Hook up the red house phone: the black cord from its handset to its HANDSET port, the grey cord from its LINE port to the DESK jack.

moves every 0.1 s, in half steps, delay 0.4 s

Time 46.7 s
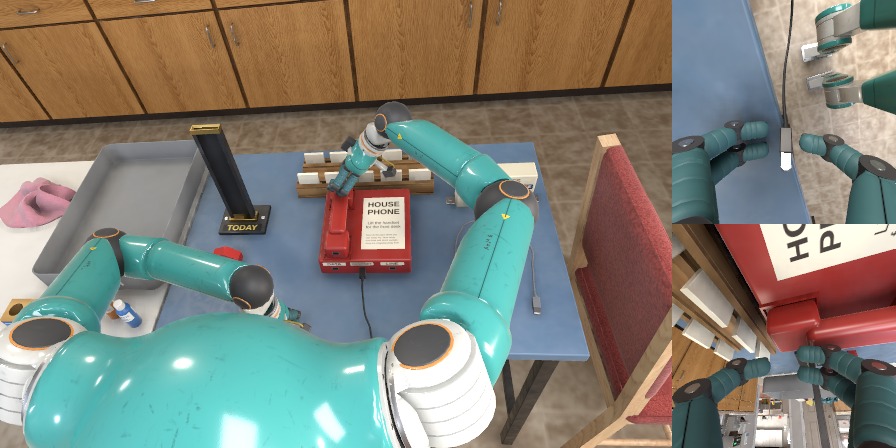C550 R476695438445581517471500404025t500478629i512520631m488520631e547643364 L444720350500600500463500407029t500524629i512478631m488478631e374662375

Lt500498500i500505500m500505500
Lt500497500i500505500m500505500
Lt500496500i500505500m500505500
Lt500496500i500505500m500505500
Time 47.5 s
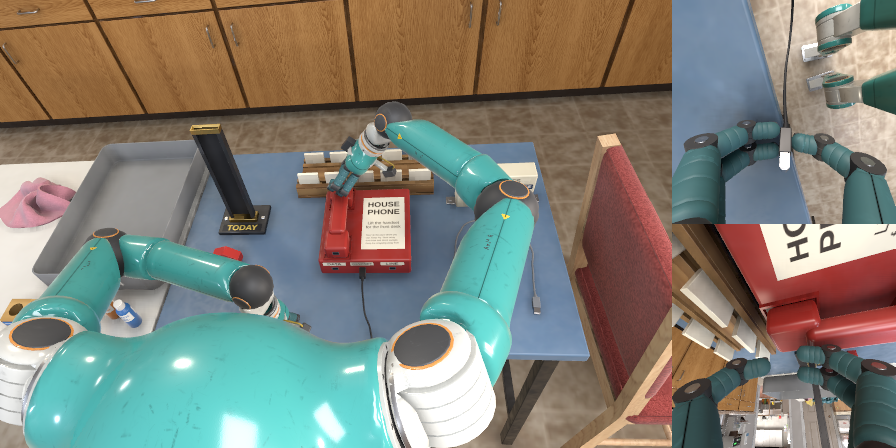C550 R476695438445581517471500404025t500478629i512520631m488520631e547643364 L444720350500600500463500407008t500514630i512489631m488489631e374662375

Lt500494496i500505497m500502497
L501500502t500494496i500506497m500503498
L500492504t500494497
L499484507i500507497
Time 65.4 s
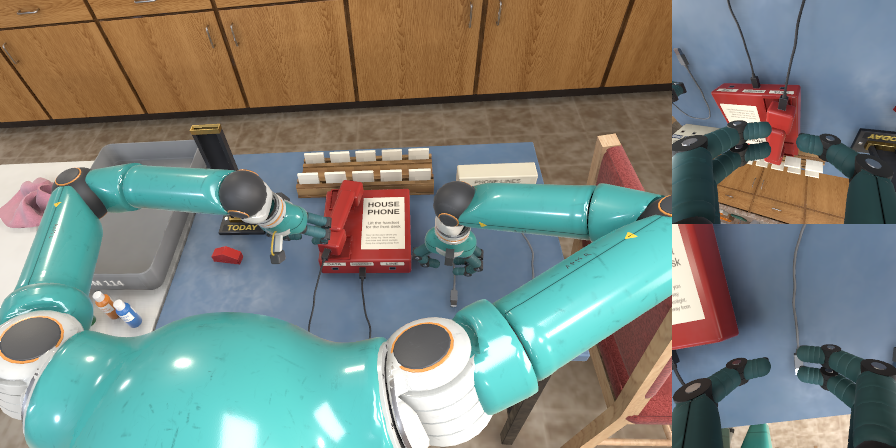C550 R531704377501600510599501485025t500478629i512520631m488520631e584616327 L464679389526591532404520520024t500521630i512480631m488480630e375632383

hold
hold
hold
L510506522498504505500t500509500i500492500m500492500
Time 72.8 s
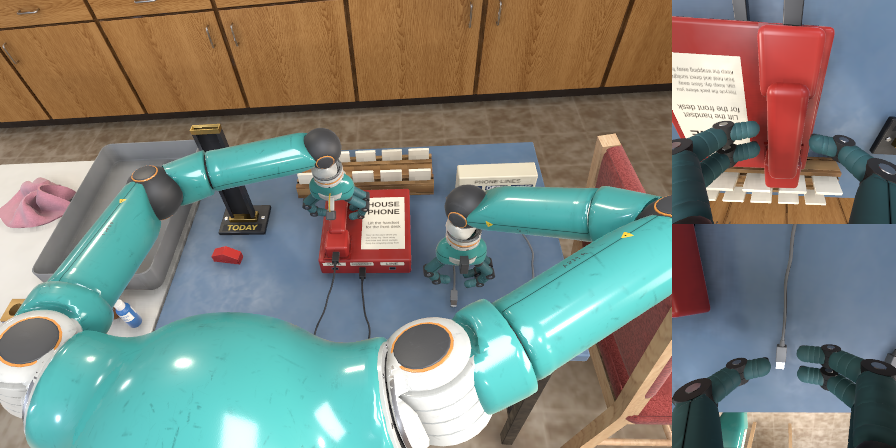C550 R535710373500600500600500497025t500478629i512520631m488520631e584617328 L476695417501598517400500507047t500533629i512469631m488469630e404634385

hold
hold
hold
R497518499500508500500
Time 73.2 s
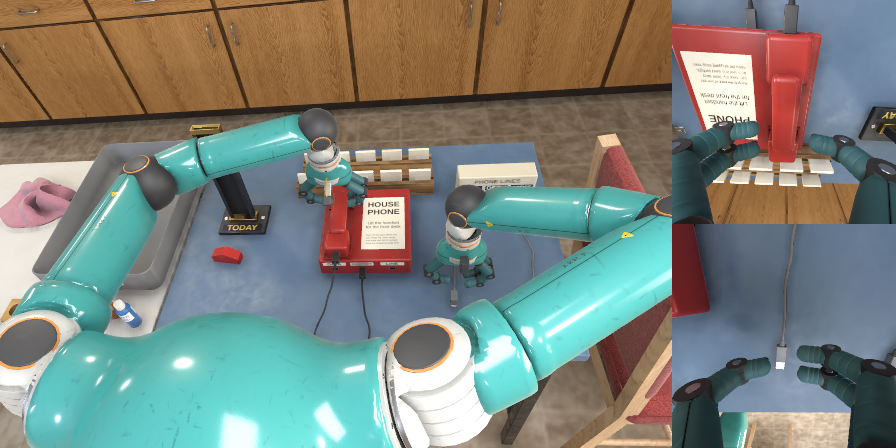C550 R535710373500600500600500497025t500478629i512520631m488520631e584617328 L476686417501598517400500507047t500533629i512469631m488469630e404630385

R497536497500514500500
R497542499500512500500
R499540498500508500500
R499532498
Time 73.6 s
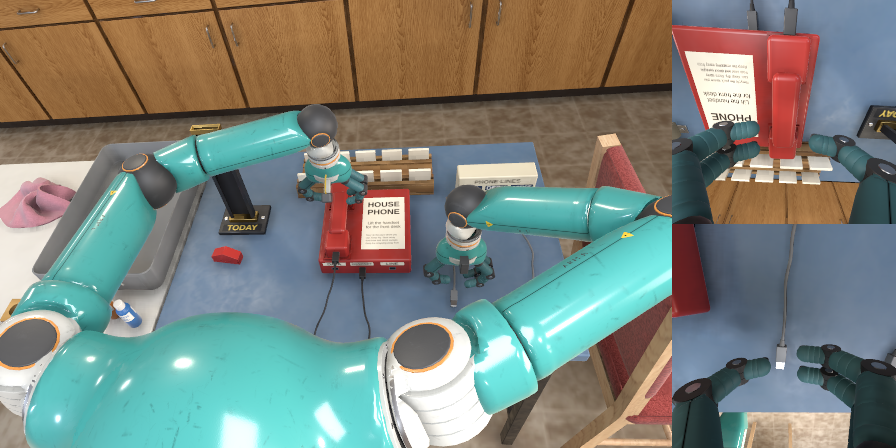C550 R535711373500600500600500494025t500478629i512520631m488520631e583618328 L476684417501598517400500507047t500533629i512469631m488469630e404629385

R499522498500502500500
R500512500
hold
hold
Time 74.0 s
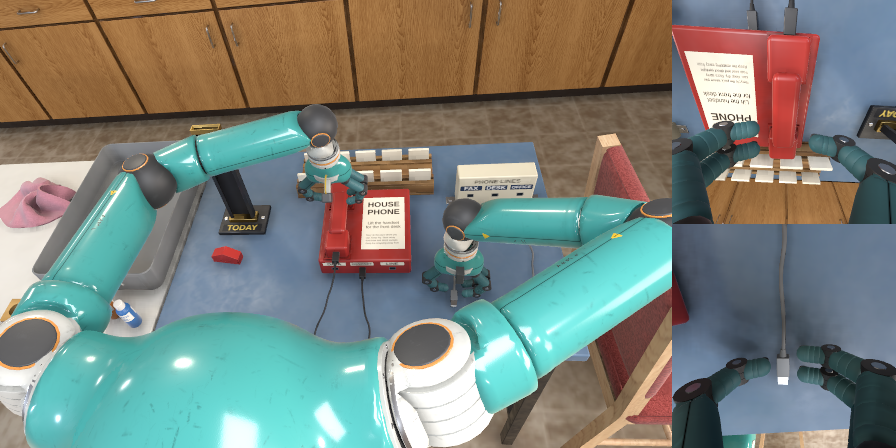C550 R534720373500600500599500488025t500478629i512520631m488520631e583623331 L476685417501599517400500507047t500533629i512469631m488469630e404629385

hold
hold
R501502502
hold
R500502500
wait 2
Ri500501500
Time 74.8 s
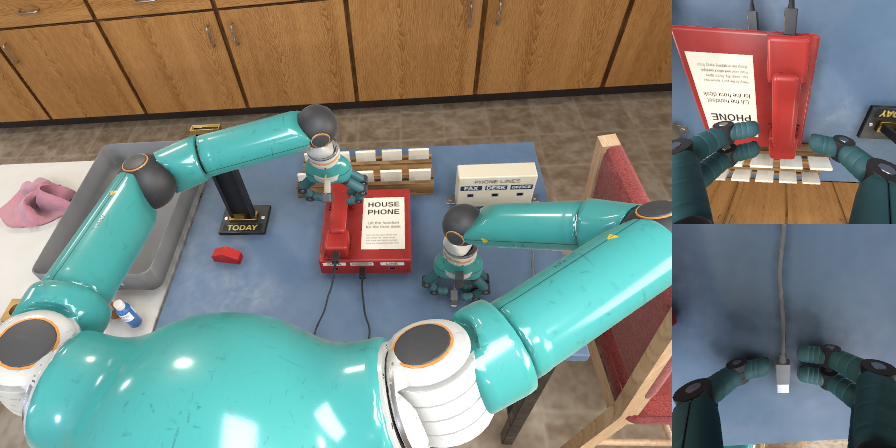C550 R534721373500600500599500488025t500478629i512520630m488520630e582624331 L476685417501599517400500507047t500533629i512469631m488469630e404629385

hold
Rm500501501
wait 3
R499502498t500504500i500496500m500496501
Rt500505500i500495500
Rm500495500
Rt500503500i500495500m500495500
Rt500503500i500495500m500495500
Rm500496500
Rt500503500i500495500m500496500
Rt500498500i500495500m500501500
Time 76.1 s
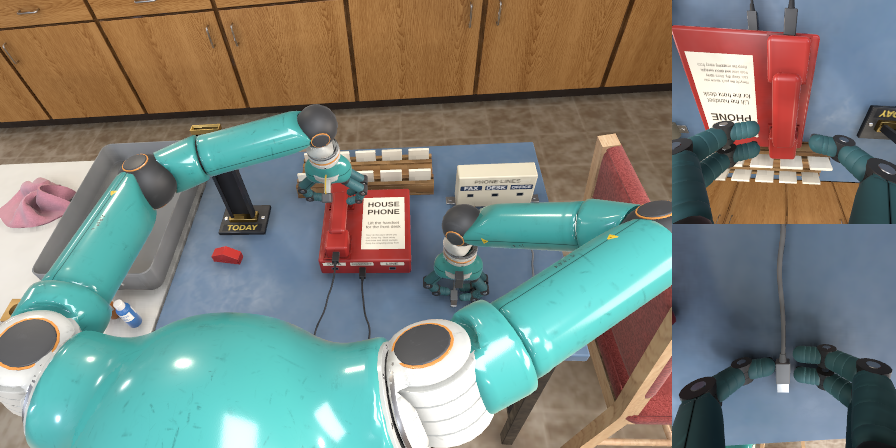C550 R534721373500600500599500488015t500483629i512516630m488515630e582624331 L476685417501599517400500507047t500533629i512469631m488469630e404629385

Ri500495500
Rt500502499i500499499m500498499
Rt500507497i500498498m500495498
Rt500510495i500495496m500492497
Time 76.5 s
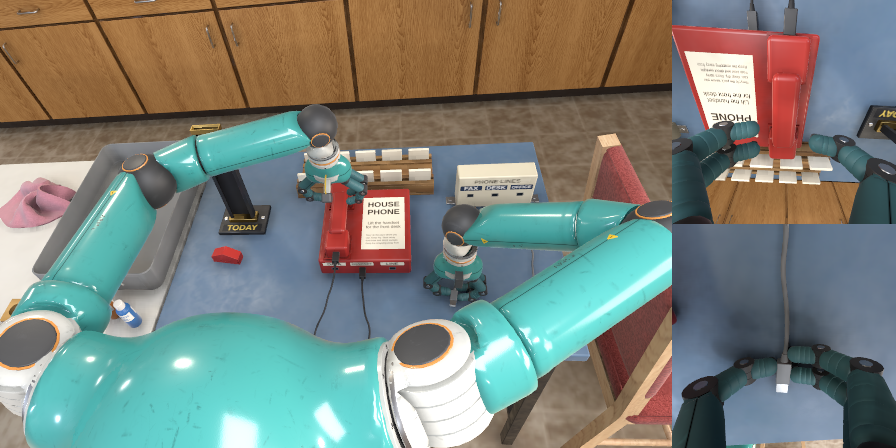C550 R534721373500600500599500488009t500485629i512511631m488512630e582624331 L476685417501599517400500507047t500533629i512469631m488469630e404629385

Rt500510495m500492497
R500492500i500494497
R500480500
R500468500
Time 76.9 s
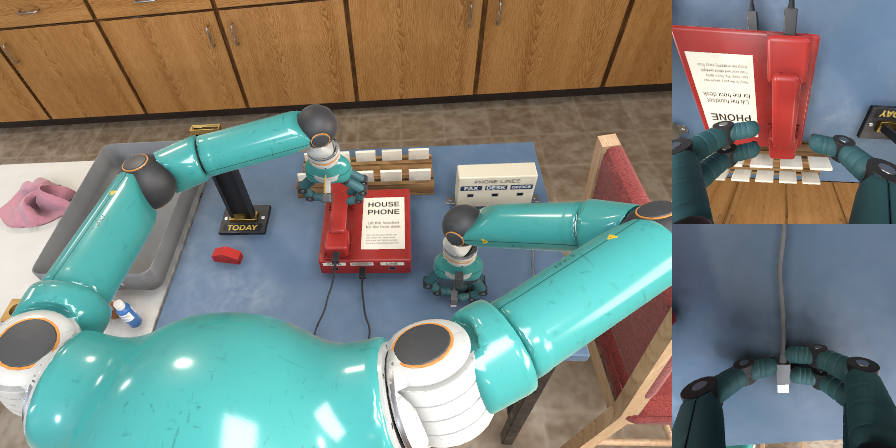C550 R534721373500600500599500488007t500486628i512509630m488512630e583624331 L476685417501599517400500507047t500533629i512469631m488469630e404629385

R500464500t500509495i500493497m500491496
R500476500
hold
hold
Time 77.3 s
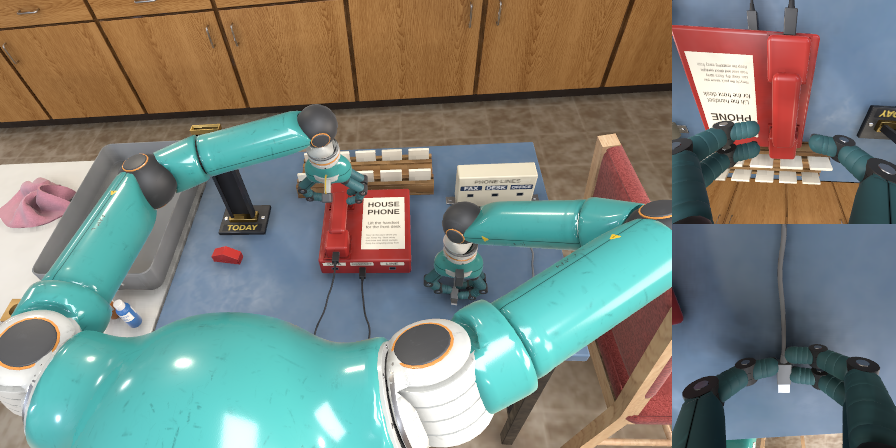C550 R534718373500600500599500487007t500486629i512509630m488512630e583622330 L476685417501599517400500507047t500533629i512469631m488469630e404629385

hold
R505498506504516500500
R512494512508534499500
R519492518511550500500
R522490521513560501500e505488487
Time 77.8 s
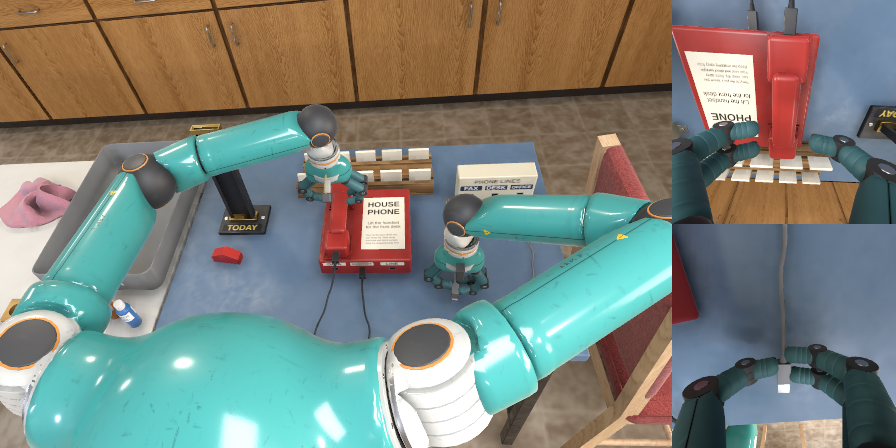C550 R534714373500600500599500488007t500486629i512509630m488512630e583620329 L476685417501599517400500507047t500533629i512469631m488469630e404629385

R526488523516566502500
R526488523518566501500
R526490523517568503500
R526488523519566507500
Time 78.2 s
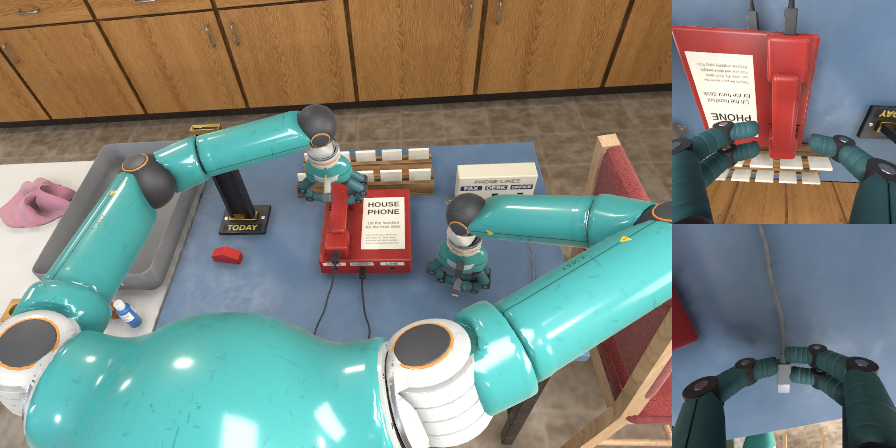C550 R537714375501600505594500466007t500486629i512509630m488512630e584620327 L476685417501599517400500507047t500533629i512469631m488469630e404629385

R526490523517566508500
R525490526516566510500
R525492526515566513500
R526494528515568513500e501498497
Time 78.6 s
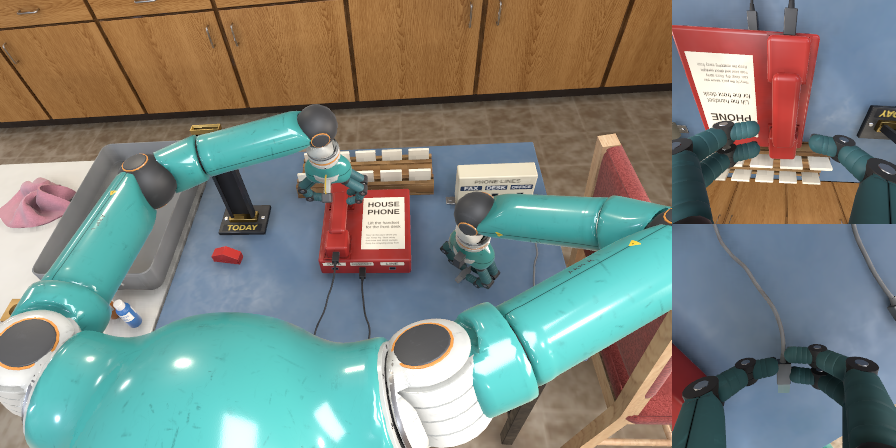C550 R542711381506599516566508425007t500486629i512509630m488512630e585618324 L476685417501599517400500507047t500533629i512469631m488469630e404629385

R524494529513566514500e499498503
R522494529512566517500e499502503
R524498529510566517500e501506502
R525496530511566519500e498504505
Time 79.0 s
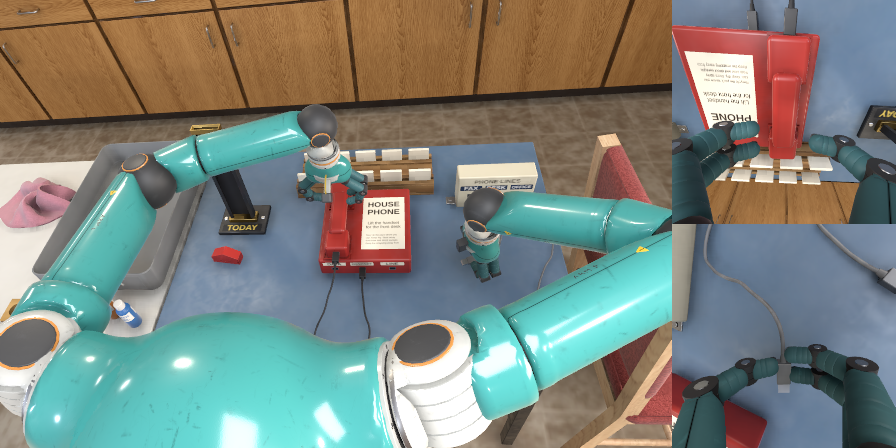C550 R548709387509596525516523404007t500486629i512509630m488512630e586618321 L476685417501599517400500507047t500533629i512469631m488469630e404629385

R523498531509566520500
R521498532508566518500
R520504530505564520500
R521502532499564522500
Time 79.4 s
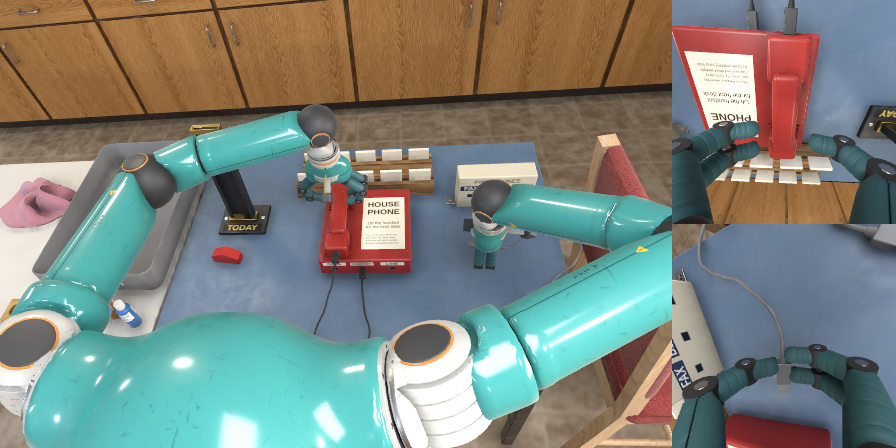C550 R553708393511595528472530409007t500486629i512509630m488512630e586619322 L476684417501598517400500507047t500533629i512469631m488469630e404629385

R520506530493564523500
R518510531487564524500
R516512530479560522500
R515514533476558520500e470522555
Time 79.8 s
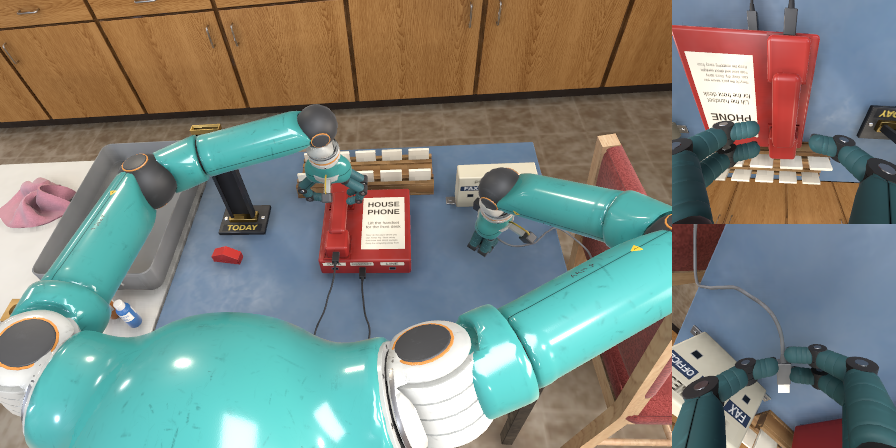C550 R558708400511595528428527436007t500486629i512509630m488512630e585621324 L476685417501599517400500507047t500533629i512469631m488469630e404629385

R514512542479546516500
R513508549484532509500
R508504536491518504500
R502502519
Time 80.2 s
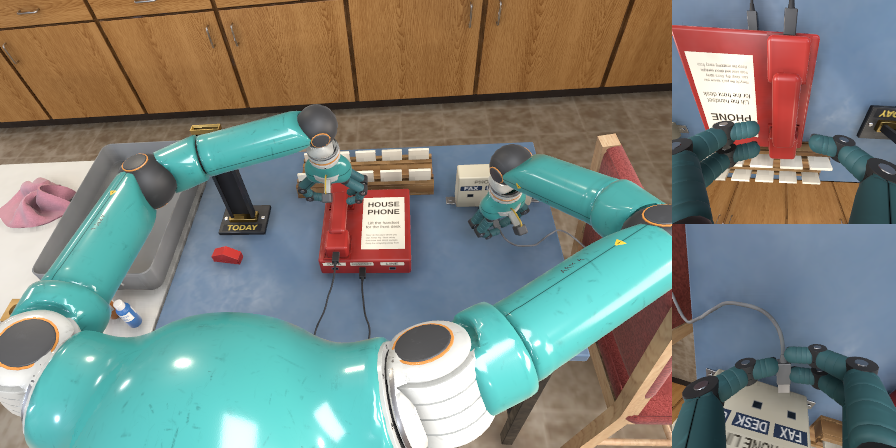C550 R562710407504599511402506481006t500486629i512509630m488512630e580627335 L476685417501598517400500507047t500533629i512469631m488469630e404629385

L500500500
R502498504
R502500504
hold
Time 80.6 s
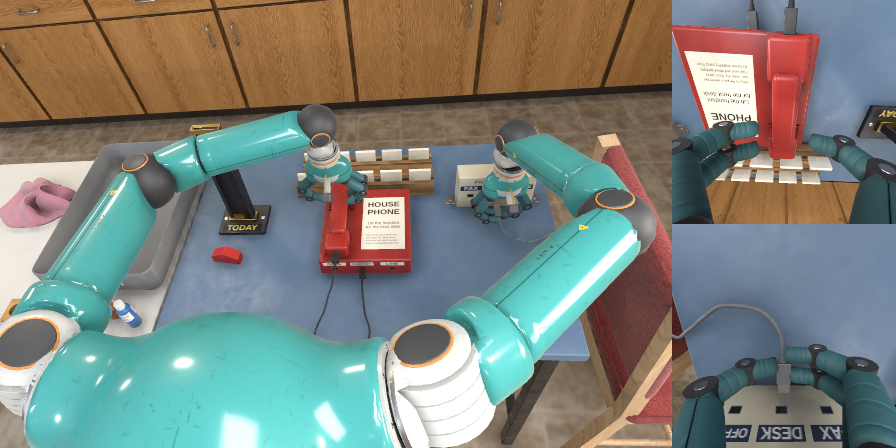C550 R564712414499600500400499501006t500486629i512509630m488512630e574630343 L476685417501599517400500507047t500533629i512469631m488469630e404629385

hold
hold
R503502512
R505506522498500501500
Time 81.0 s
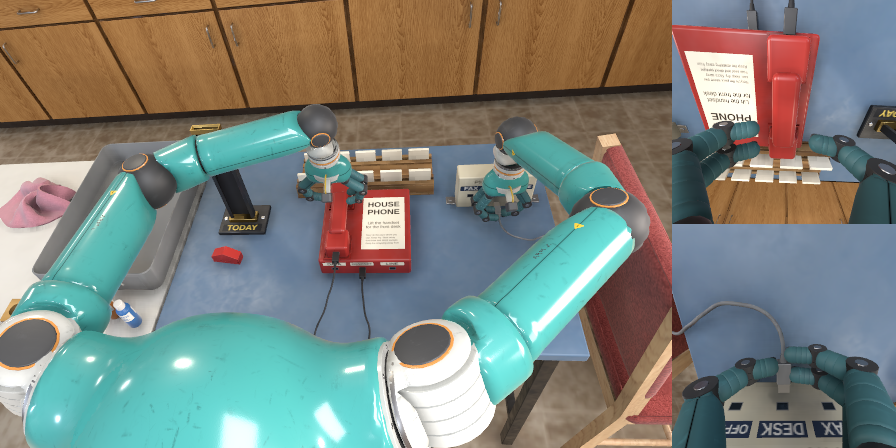C550 R564712415499600500400499501007t500486629i512509630m488512630e574631344 L476685417501598517400500507047t500533629i512469631m488469630e404629385

R502506519
R501502508
R501498502
hold
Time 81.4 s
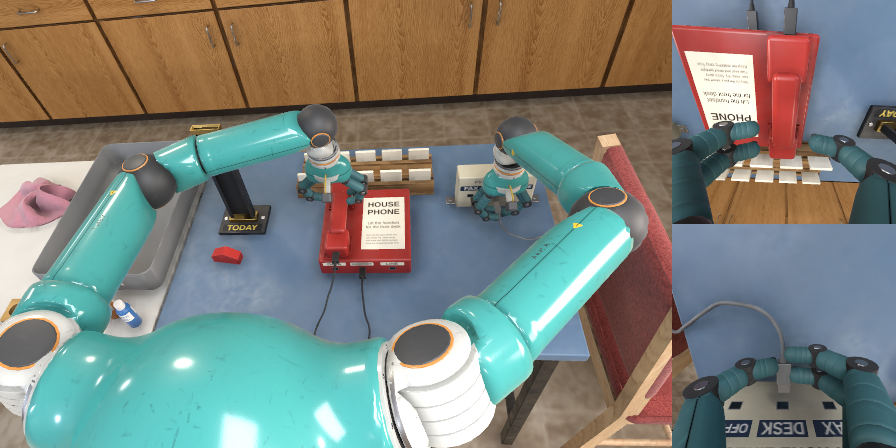C550 R564712417499600500400499501007t500486629i512509630m488512630e572632347 L476685417501598517400500507047t500533629i512469631m488469630e404629385

R501500502
hold
hold
hold
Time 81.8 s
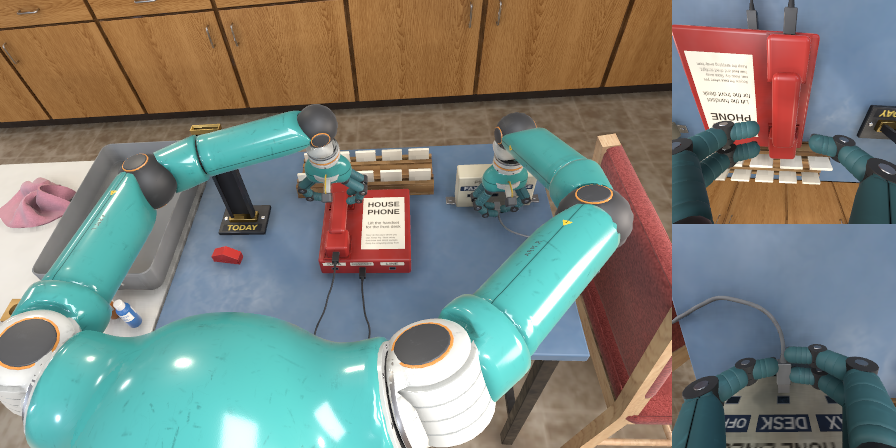C550 R564713419499600499400499501007t500486629i512509630m488512630e571632348 L476685417501599517400500507047t500533629i512469631m488469630e404629385

R501500506500502500500
R501502513
R500502515
R499500513
R500498511
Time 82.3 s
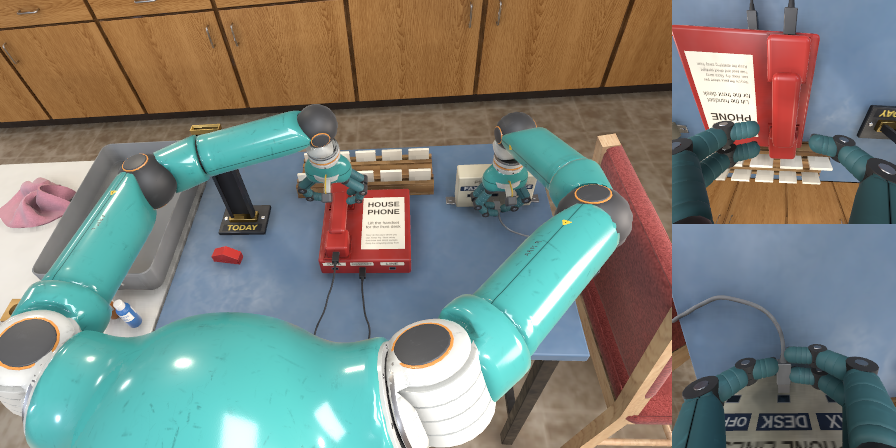C550 R565713419499600500400499501007t500486629i512509630m488512630e570633348 L476685417501599517400500507047t500533629i512469631m488469630e404629385

R502500510
R501500508
hold
hold
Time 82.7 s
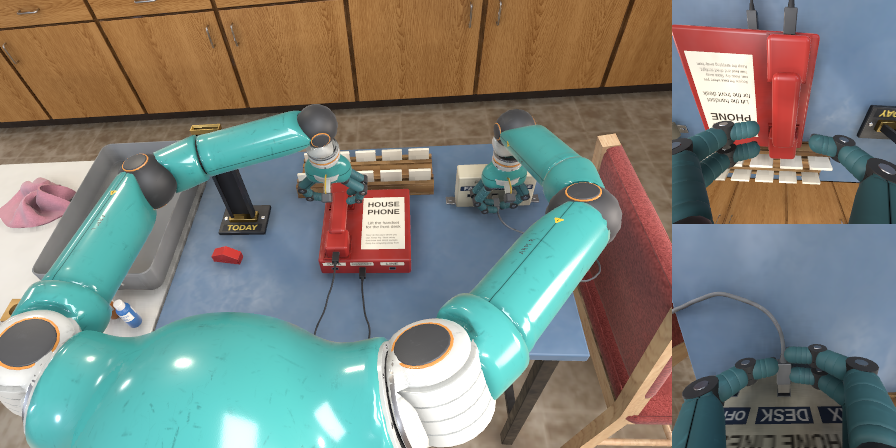C550 R565713422499600499400499502007t500486629i512509630m488512630e568634351 L476685417501599517400500507047t500533629i512469631m488469630e404629385

hold
hold
R500500511t500513492i500490494m500488494
R502500519t500514491
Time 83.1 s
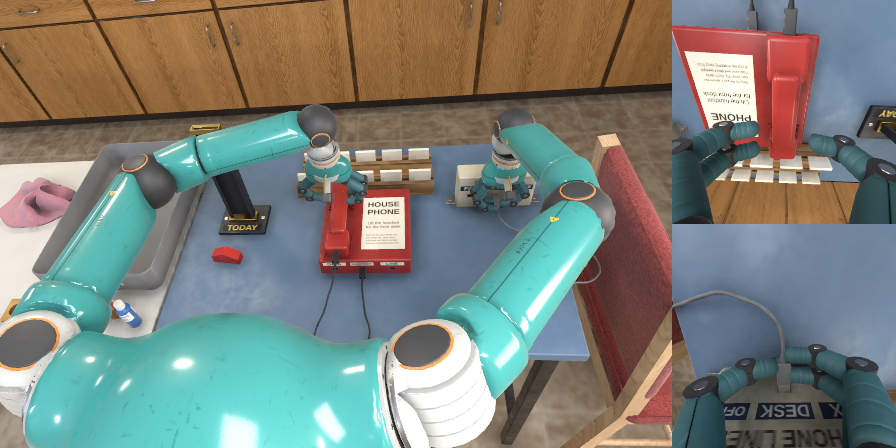C550 R565713423499600499400499502006t500486629i512508630m488512630e567634351 L476684417501598517400500507047t500533629i512469631m488469630e404629385

R500498524i500490494m500487493
R501498526t500514491
R501498526
hold
hold
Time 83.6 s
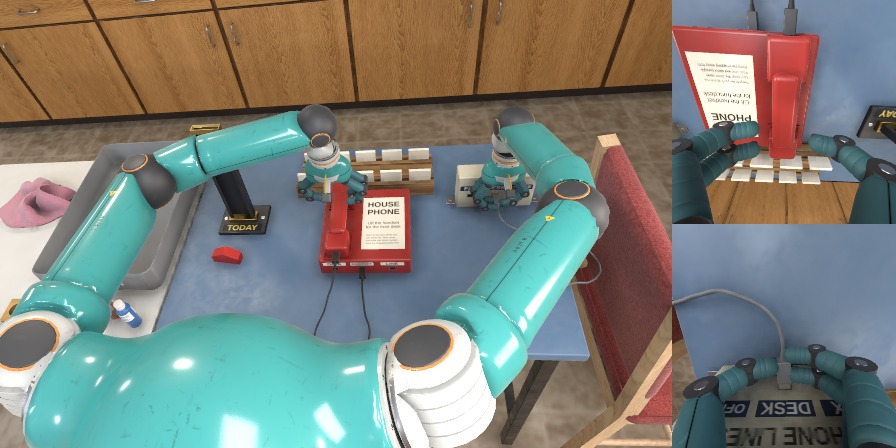C550 R565713424499600499400499502006t500487629i512508630m488512630e566635352 L476684417501598517400500507047t500533629i512469631m488469630e404629385

R498496521504504500500t500515491i500489494m500486493
R497496519506504499500t500516490
R498496521
R497498519i500488494m500485492
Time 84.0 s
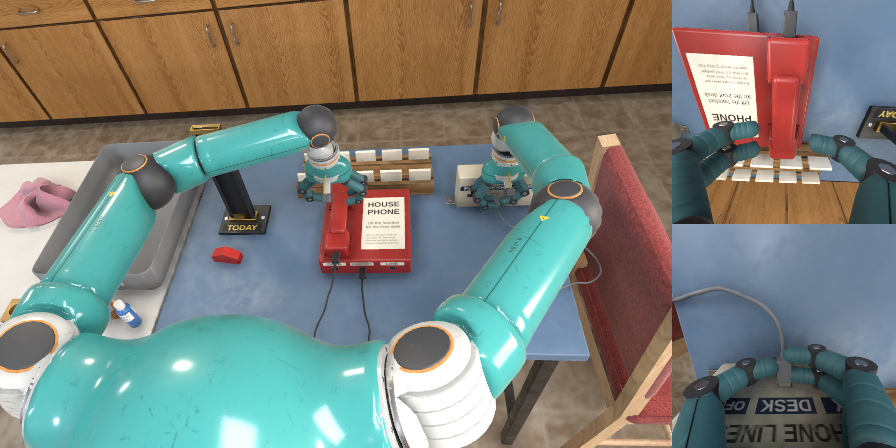C550 R565713425499600498400499502006t500487629i512508629m488512630e564635354 L476684417501598517400500507047t500533629i512469631m488469630e404629385

hold
R497498519
hold
R499498518
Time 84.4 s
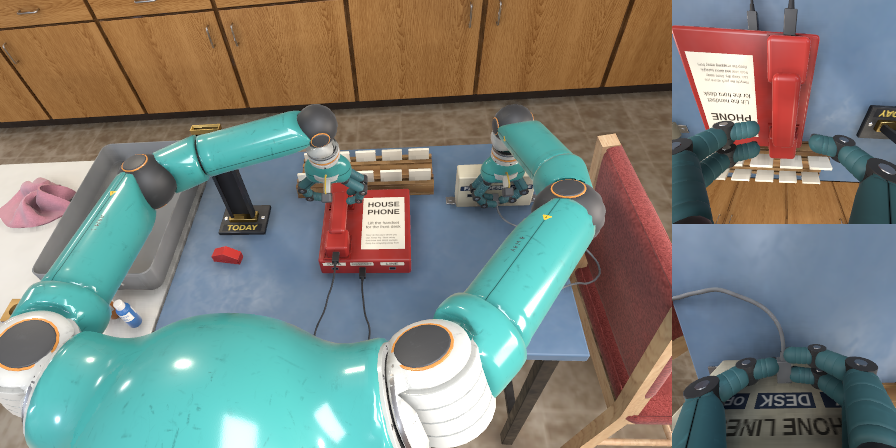C550 R565713426500600500400500504006t500487629i512508629m488512631e564635354 L476684417501598517400500507047t500533629i512469631m488469630e404629385

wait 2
R499498512
R498498505
R497500499
R497500493
hold
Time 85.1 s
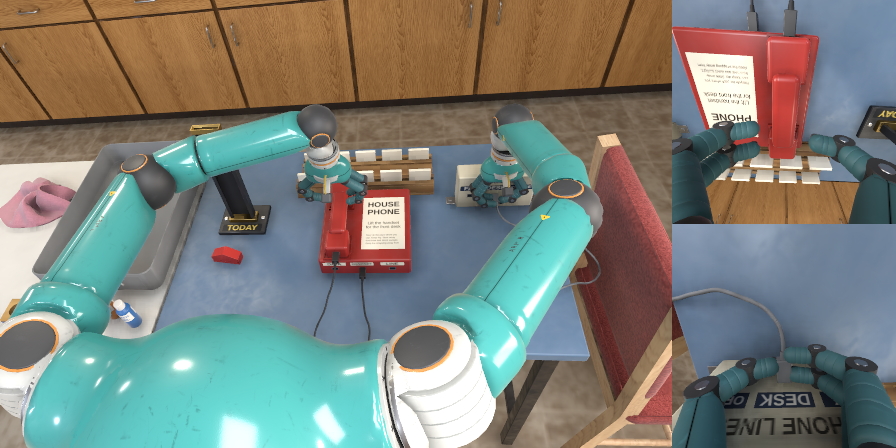C550 R565713426499600500400499504006t500487629i512508629m488512631e564635354 L476684417501598517400500507047t500533629i512469631m488469630e404629385

hold
hold
hold
R498500495
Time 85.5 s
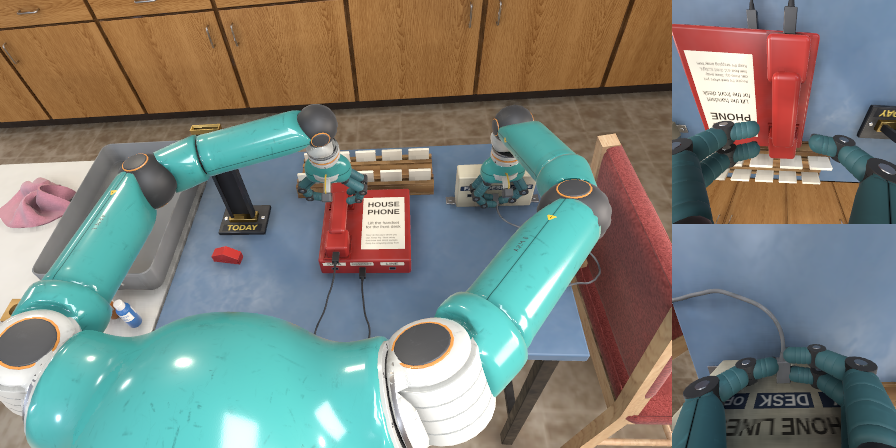C550 R565713425499600502400499504006t500486630i512508629m488511632e566634352 L476685417501599517400500507047t500533629i512469631m488469630e404629385

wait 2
Rt500515490i500490494m500487492
Rt500507495i500499498m500495495
Rt500496500i500509500m500505498
Rt500492501i500512501m500508499
Rt500491501i500512502m500509500
Rt500494500i500507502
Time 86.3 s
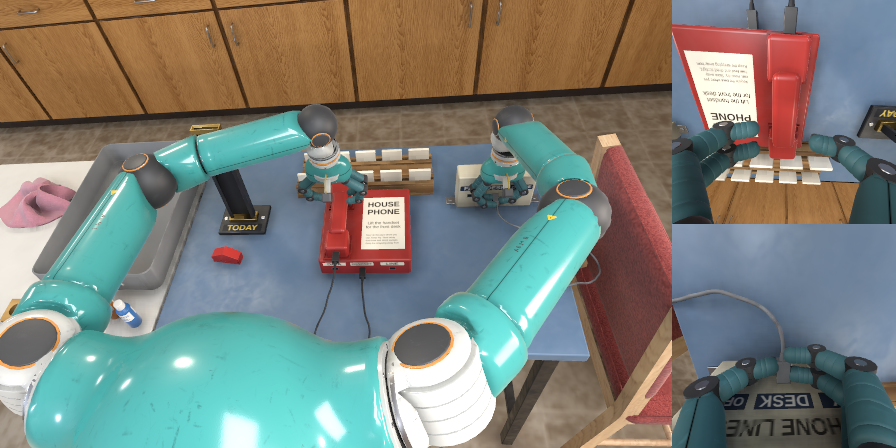C550 R565713425499600501400499504006t500486630i512508629m488511632e566634352 L476685417501599517400500507047t500533629i512469631m488469630e404629385

Rt500498499m500502500
Rt500501499i500501500
Ri500499500
hold
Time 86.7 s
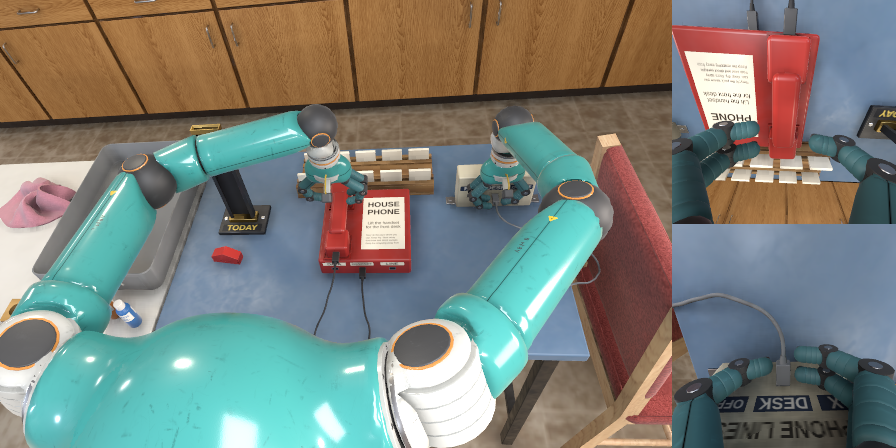C550 R565713425499600501400499504024t500478630i512520631m488520631e566634352 L476685417501599517400500507047t500533629i512469631m488469630e404629385

hold
R499480494t500499500i500501500
R498458486i500501500
R500448476502494499500
R501456469505484498500
R504470461511466491500
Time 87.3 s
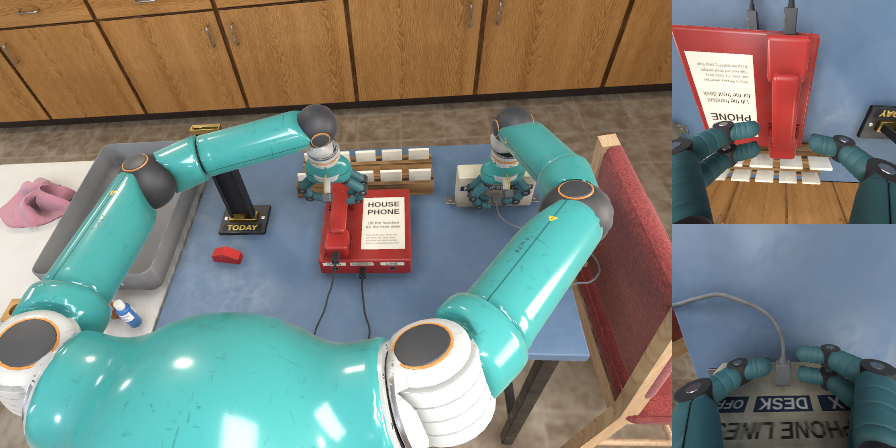C550 R565711424499600501400499504024t500479629i512520631m488520630e567633351 L476685417501599517400500507047t500533629i512469631m488469630e404629385

R506484451514452487500
R508490444514444483500
R509492441515442480500
R508494444514442478500
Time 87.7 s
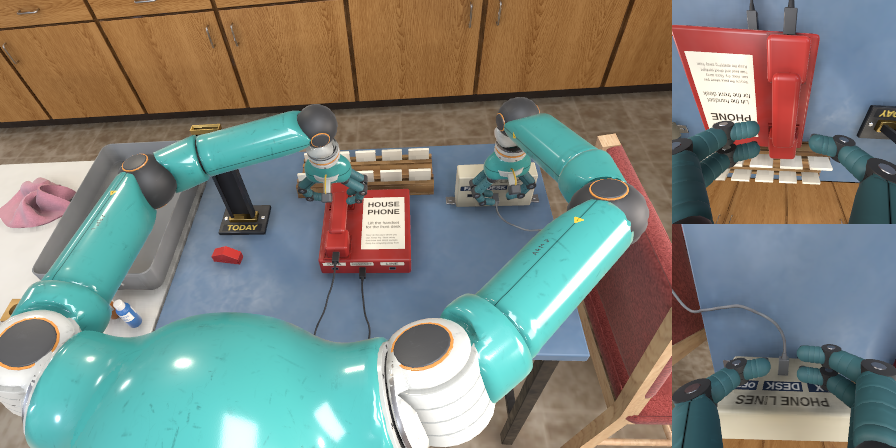C550 R565702418502600506401503490025t500478629i512521631m488520630e575626342 L476685417501599517400500507047t500533629i512469631m488469630e404629385

R509496441512440477500
R509498441505440478500
R509500443501440478500
R509504443496440477500
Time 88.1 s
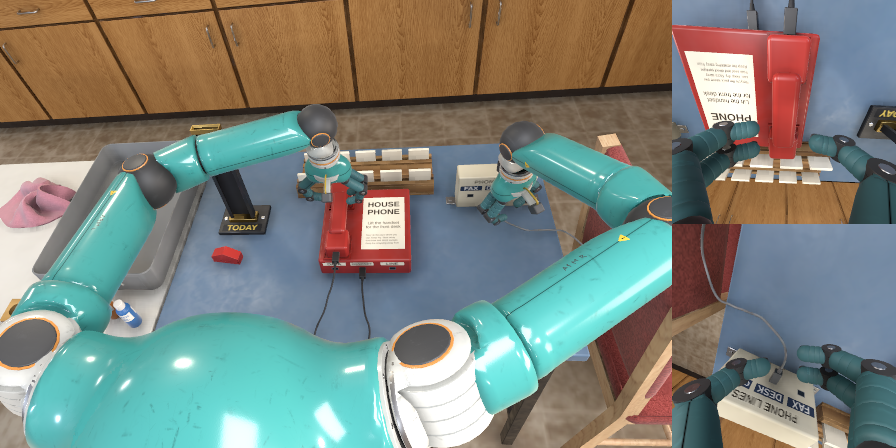C550 R567700407510598518412517456025t500478629i512521631m488520630e583621331 L476685417501599517400500507047t500533629i512469631m488469630e404629385

R509506443491440480500
R509508443486440484500
R510510445482440489500
R513512446479440492500
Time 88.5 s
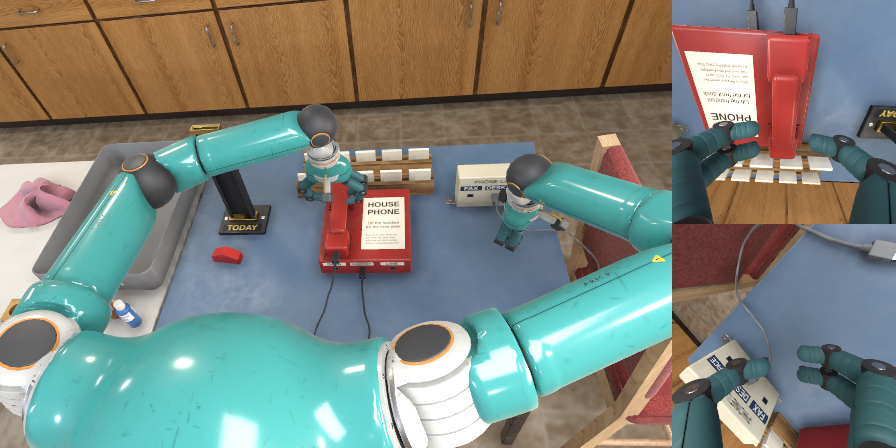C550 R569700394516595528450532420025t500478629i512521631m488520630e588614314 L476685417501599517400500507047t500533629i512469631m488469630e404629385

R512514449476440495500
R512516449475440498500
R512518449476440500500
R511518451477440502500
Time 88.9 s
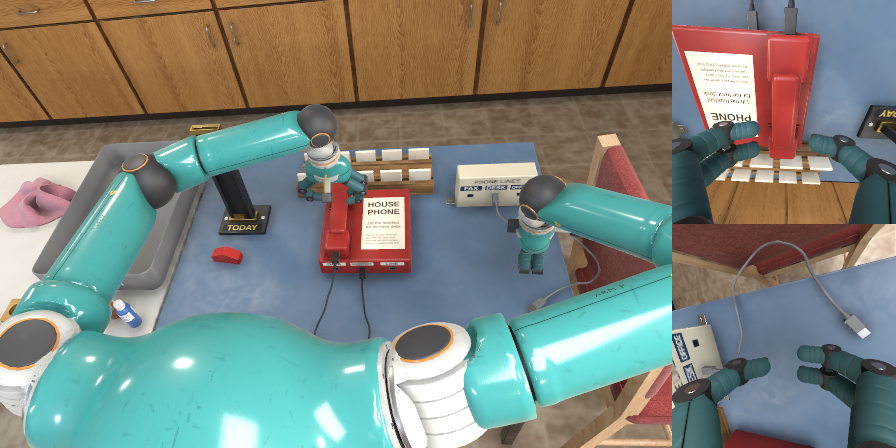C550 R571702383513596524488526404025t500478629i512521631m488520630e589611308 L476685417501599517400500507047t500533629i512469631m488469630e404629385

R510518454477442504500
R509526463483454506500
R506532475489470505500
R501526487495484502500
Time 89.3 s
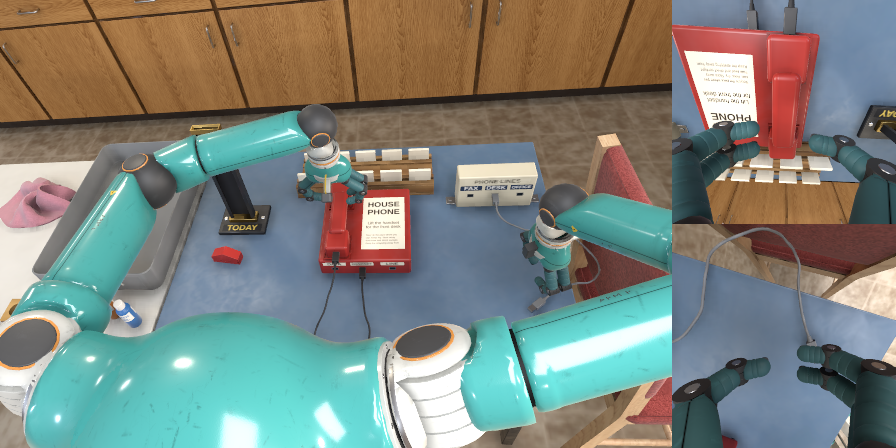C550 R574705371506599511531509405025t500478629i512521631m488520630e589609303 L476685417501599517400500507047t500533629i512469631m488469630e404629385

hold
R500502500
hold
hold
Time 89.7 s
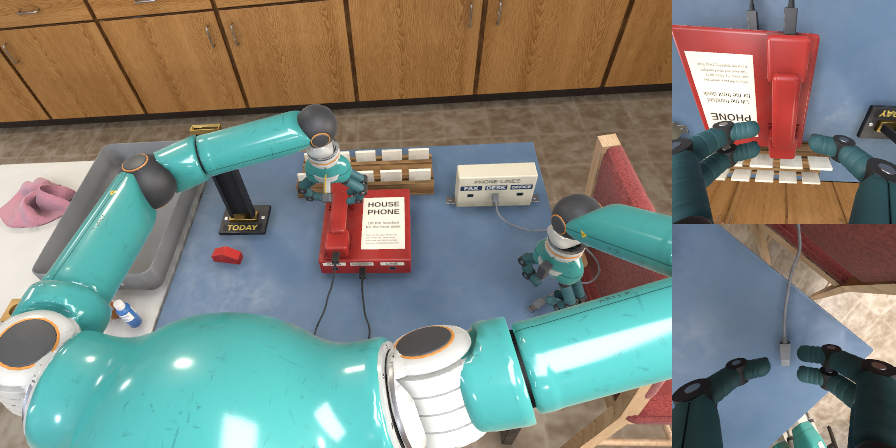C550 R575711364500600500558500418025t500478629i512521631m488520630e590610303 L476685417501599517400500507047t500533629i512469631m488469630e404629385

hold
R503518501
R503536501e499508518
R503542501500498500500e499514522
R502538504
R501534497
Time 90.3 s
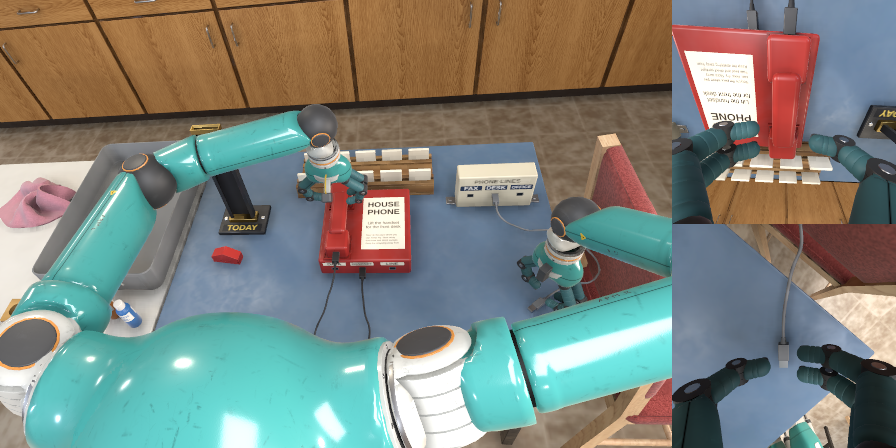C550 R575712364500600500558500419025t500478629i512521631m488520630e590611304 L476685417501599517400500507047t500533629i512469631m488469630e404629385

R500520500
R500510500
Rm500501501
Rt500505500i500496501m500496501
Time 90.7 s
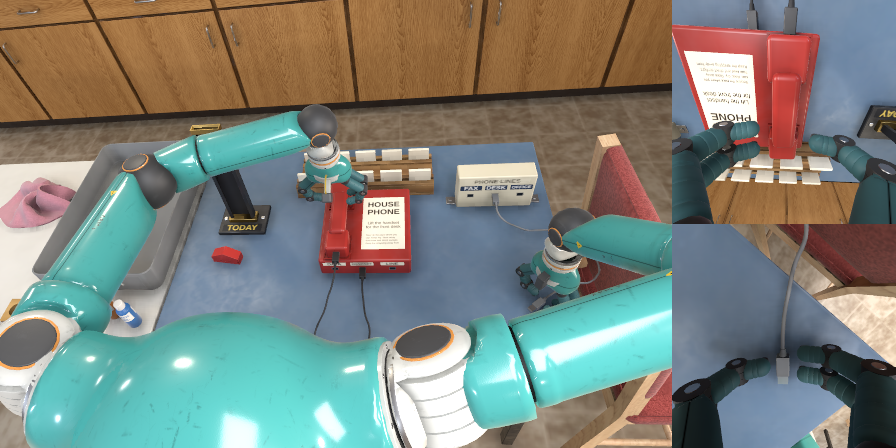C550 R575721364500600500559500419025t500478629i512521631m488520630e590614308 L476685417501599517400500507047t500533629i512469631m488469630e404630385

hold
hold
Rt500503501i500496501m500496501
Ri500496501m500496501
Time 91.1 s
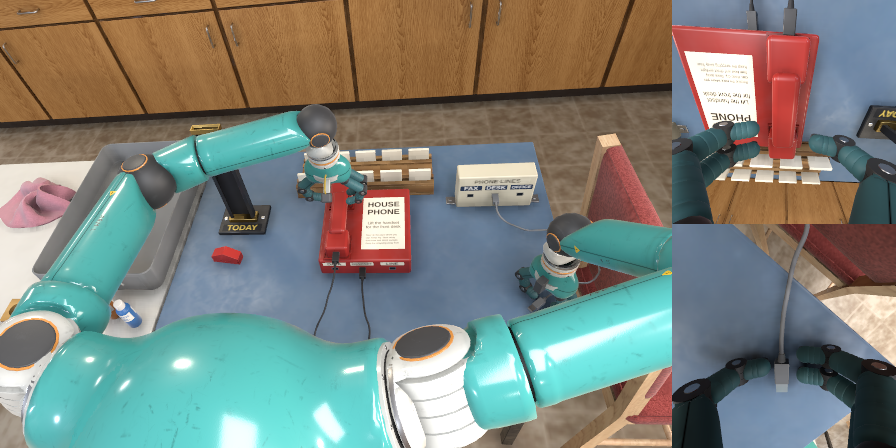C550 R575721364500600500559500419024t500478629i512520630m488520629e590615308 L476685417501598517400500507047t500533629i512469631m488469630e404629385

Rt500503501i500496501
Rt500503500i500496501m500496501
Rt500503500i500496501m500496501
Rt500498500i500496501m500501501
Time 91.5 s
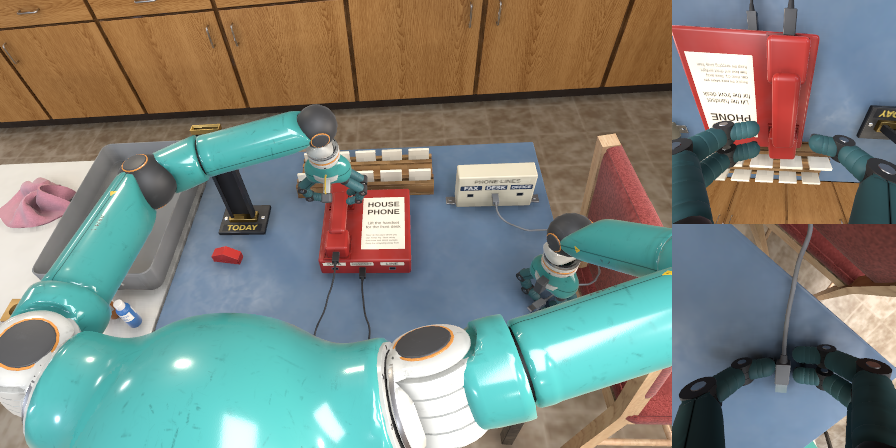C550 R576721364500600500559500419014t500484629i512515630m488514630e590615308 L476685417501599517400500507047t500533629i512469631m488469630e404630385

Rt500501499i500499500m500499500
Rt500505497i500496498m500496498
Rt500509496i500494497m500494498
R498502501t500510495m500493497
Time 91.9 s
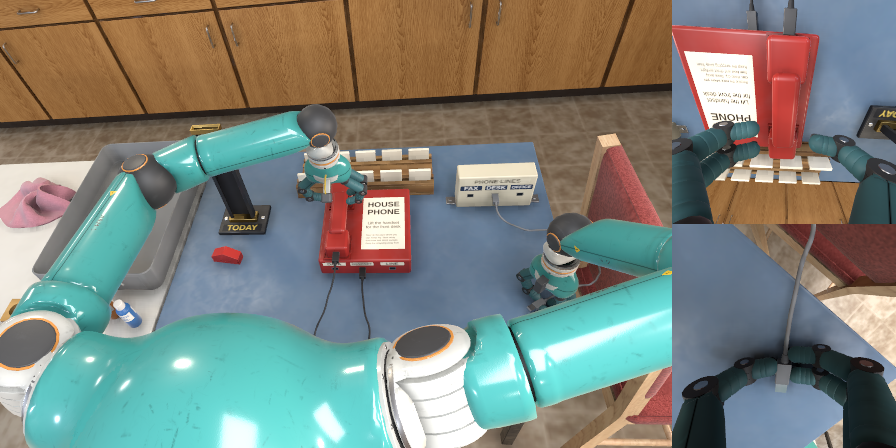C550 R576721364500600500559500419009t500485629i512511630m488512630e590615308 L476685417501598517400500507047t500533629i512469631m488469630e404630385

R498492501
R498478501t500508496i500494497
R500464500i500493497
R499468498t500508496m500492497
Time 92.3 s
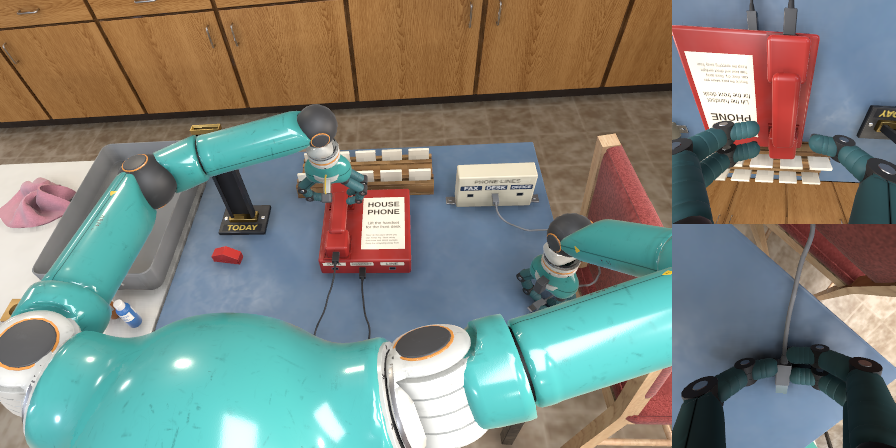C550 R576722364500600500559500419007t500487628i512510629m488512629e590615308 L476685417501599517400500507047t500533629i512469631m488469630e404630385

R500484500
hold
hold
hold
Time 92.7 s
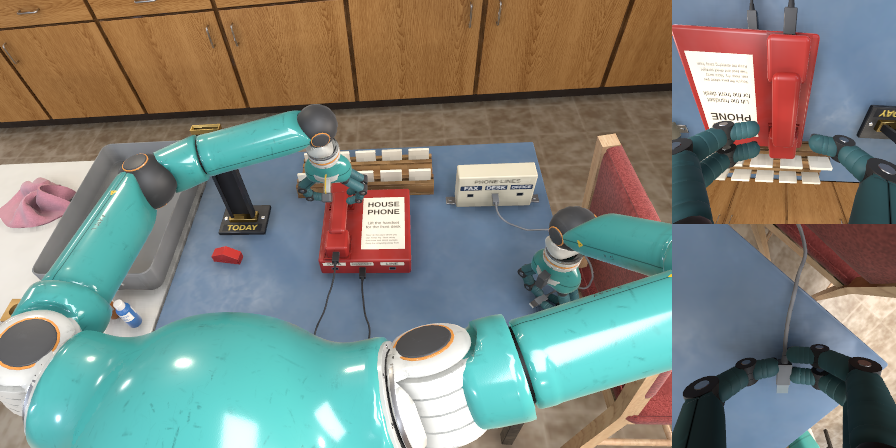C550 R575716364500600500559500419007t500487628i512510630m488512630e590613306 L476684417501598517400500507047t500533629i512469631m488469630e404629385

R483492501504514498500 Lt500492500i500508500m500508500
R463484501509530496500 Lt500489500i500511500m500511500
R445476501515544495500 Lt500493500i500507500m500507500
R435472501518556496500 Lt500497500i500505500m500505500
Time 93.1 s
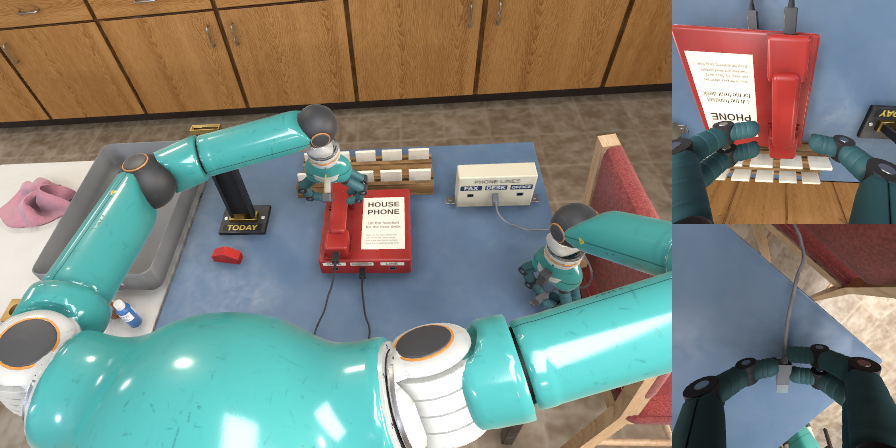C550 R576715364500600500559500419007t500487628i512510630m488512630e590612305 L476685417501599517400500507047t500533629i512469631m488469630e404629385

R427472503519562498500 Lt500499500i500503500
R423478504517564503500 Lm500502500
R422484507512564508500 Lt500498500
R420488508509564511500 Lt500499499i500503499m500503499
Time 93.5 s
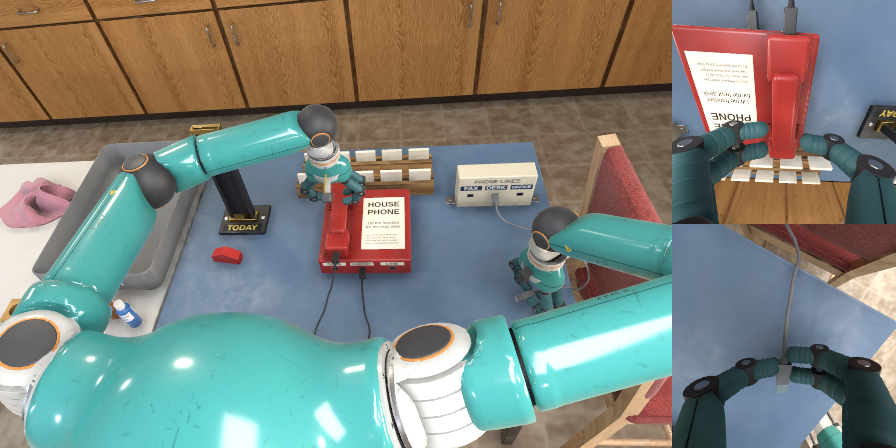C550 R565711364505599510532507406007t500487628i512510630m488512630e589610303 L476685417501599517400500507030t500524629i512477631m488477631e404629385

R420492508505564515500 Lt500498500i500500499m500501500
R421496509501564517500e491526559 L503502501500502500500t500497499i500502499m500502499
R419500510499564518500e487524563 L517504512503514497500t500499501i500499501m500499501
R419502510497564517500 L536510526508526494500i500499501
